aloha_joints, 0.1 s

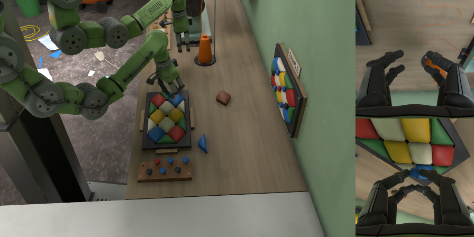R joints -55 21 18 72 137 122 51, 400 247 886, 14 16 -98, -79 62 -1, 17, tips 18 -17 146, 18 17 146, -18 7 142, -18 -7 143. L joints 46 -11 74 47 133 130 7, 401 527 929, 7 7 -100, -18 98 6, 46, tips 18 31 146, 18 -31 147, -18 -31 146, -18 31 146. Torso joints 738. Base. Camera 643 -774 1704, -17 72 -68, 98 17 -6
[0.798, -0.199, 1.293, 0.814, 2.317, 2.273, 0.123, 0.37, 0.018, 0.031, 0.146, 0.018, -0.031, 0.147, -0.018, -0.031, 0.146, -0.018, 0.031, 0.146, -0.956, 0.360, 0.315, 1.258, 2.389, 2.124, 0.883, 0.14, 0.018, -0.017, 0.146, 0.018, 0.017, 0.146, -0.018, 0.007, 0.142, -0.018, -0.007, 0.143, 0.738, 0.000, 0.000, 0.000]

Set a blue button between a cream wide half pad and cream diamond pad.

[0.797, -0.201, 1.296, 0.814, 2.316, 2.276, 0.123, 0.37, 0.018, 0.031, 0.146, 0.018, -0.031, 0.147, -0.018, -0.030, 0.146, -0.018, 0.031, 0.146, -0.975, 0.418, 0.251, 1.209, 2.440, 2.010, 1.054, 0.02, 0.018, -0.008, 0.143, 0.018, 0.005, 0.142, -0.018, 0.005, 0.141, -0.018, -0.004, 0.141, 0.738, 0.000, 0.000, 0.000]
